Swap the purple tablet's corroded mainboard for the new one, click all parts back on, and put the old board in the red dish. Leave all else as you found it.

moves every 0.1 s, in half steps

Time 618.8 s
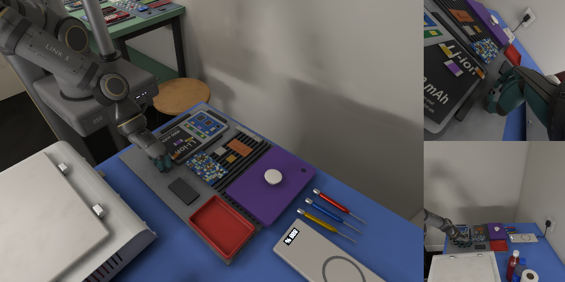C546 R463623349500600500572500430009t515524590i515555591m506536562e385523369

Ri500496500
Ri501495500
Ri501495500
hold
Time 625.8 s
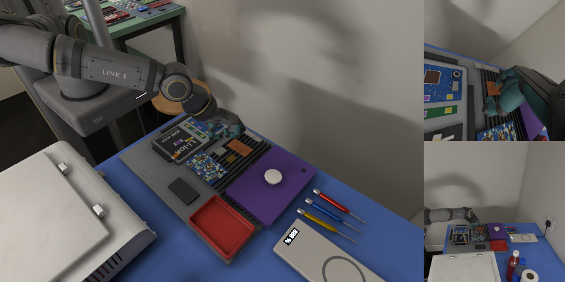C546 R505616365499600500599501514016t514519591i514560592m506537562e405542356

R513500447500418498500
R511500449500420498500
R511500453500424498500
R510502457500430498500
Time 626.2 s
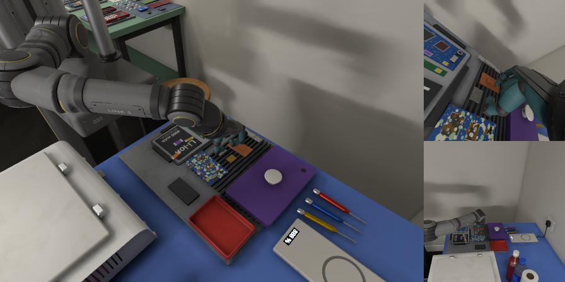C546 R507616356500600500583500555016t514519591i514560592m506537562e409560352

R508506466500446500500
R505510478500464500500
R503510488
R500506494498492500500
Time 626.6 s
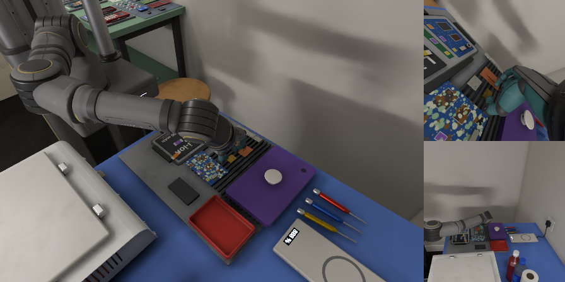C546 R508618353500600501571500571016t514519591i514560592m506537562e416566354

hold
hold
hold
R498506502500506500500
R498512502500510498500
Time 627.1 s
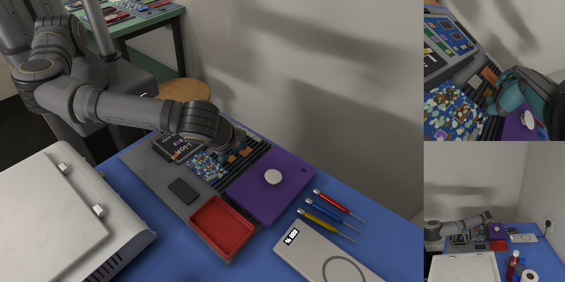C546 R508618352500600500570500571016t514519591i514560592m506537562e416566354

R498518502e488512495
R500520500500506500500e492514498
R500514500
hold
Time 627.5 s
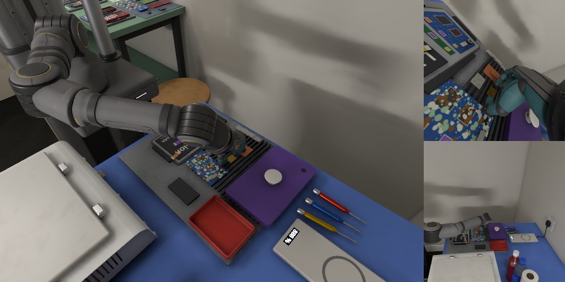C546 R507621353500600500573500568016t514519591i514560592m506537562e415567353

hold
hold
Rt500505500i500495500
hold
hold
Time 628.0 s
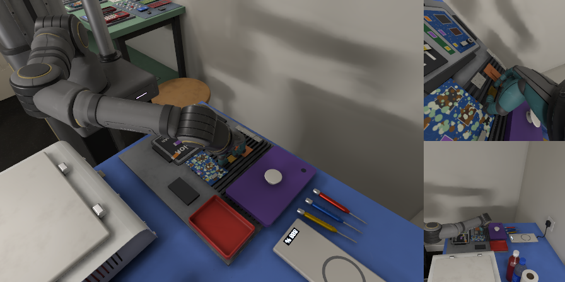C546 R507622353500600500573500568012t514522591i514557592m506537562e415568353

Ri500495500
Ri500495500
Rt500497500i500499500
Rt500500499i500498499m500500499
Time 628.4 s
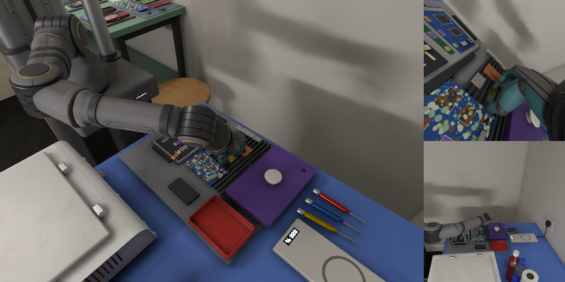C546 R507621353500600500573500568010t514523591i515553592m506537562e415568353

Rt500502498i500498498m500500497
Rt501504498i501496498
Rm500500497
Rt500504499i501495498m500500497
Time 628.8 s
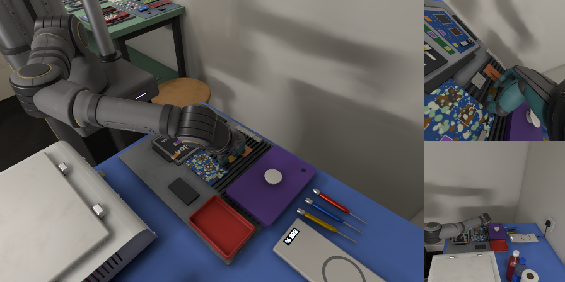C546 R507621353500600500573500568009t515523590i515554591m506537559e415568353

Rt500505499i501494498
Rt500506498i501493498m500500497
hold
hold
